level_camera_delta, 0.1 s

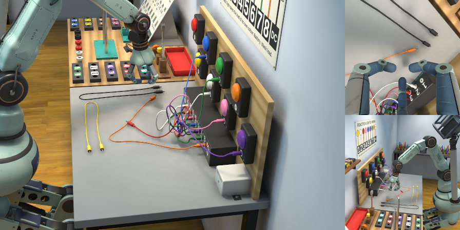R -69 886 1710, 13 99 8, 96 -15 24, 30, tips 0 -23 133, 20 12 132, -20 11 133. Base. Camera 988, 2 52 86, 100 -4 0

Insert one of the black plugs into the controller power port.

R516508553495497502500t500500500i500500500m500500500 B500500500
